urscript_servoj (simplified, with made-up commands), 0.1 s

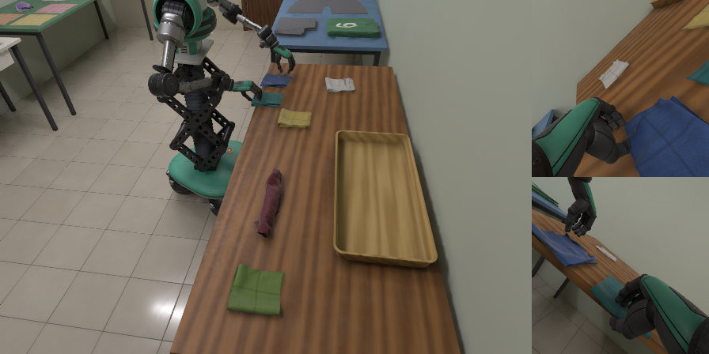R joints -8 49 -58 124 -60 -53 93, 316 -98 785, 50 9 -86, 85 15 51, 25, tips 15 27 125, 21 67 125, 4 67 125, -13 67 122, -28 69 109. L joints 22 49 -48 118 16 -62 49, 443 147 823, 5 -1 -100, -98 18 -5, 27, tips 15 -26 124, 21 -68 126, 4 -68 125, -13 -69 122, -28 -70 110. Torso joints 301. Base. Camera 609 -1694 1680, -12 74 -66, 99 13 -3
right: servoj([-0.1392, 0.8611, -1.0179, 2.1578, -1.0495, -0.9230, 1.6158])
right: rq_move(188)
right: set_thumb([0.015, 0.027, 0.125])
right: set_index([0.021, 0.067, 0.125])
right: set_middle([0.004, 0.067, 0.125])
right: set_ring([-0.013, 0.067, 0.122])
right: set_little([-0.028, 0.069, 0.109])
left: servoj([0.3901, 0.8570, -0.8462, 2.0639, 0.2791, -1.0763, 0.8593])
left: rq_move(184)
left: set_thumb([0.015, -0.026, 0.124])
left: set_index([0.021, -0.068, 0.126])
left: set_middle([0.004, -0.068, 0.125])
left: set_ring([-0.013, -0.069, 0.122])
left: set_little([-0.028, -0.070, 0.110])
set_torso([0.301])
set_base([0.000, 0.000, 0.0000])

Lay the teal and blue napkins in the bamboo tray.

right: servoj([-0.1382, 0.8599, -1.0181, 2.1516, -1.0473, -0.9194, 1.6190])
right: rq_move(189)
right: set_index([0.021, 0.066, 0.125])
right: set_middle([0.004, 0.065, 0.125])
right: set_ring([-0.013, 0.067, 0.121])
left: servoj([0.3885, 0.8466, -0.8489, 2.0512, 0.2705, -1.0785, 0.8640])
left: rq_move(188)
left: set_thumb([0.015, -0.029, 0.123])
left: set_index([0.021, -0.065, 0.125])
left: set_ring([-0.013, -0.067, 0.122])
left: set_little([-0.027, -0.070, 0.110])
set_base([0.000, 0.000, 0.0001])
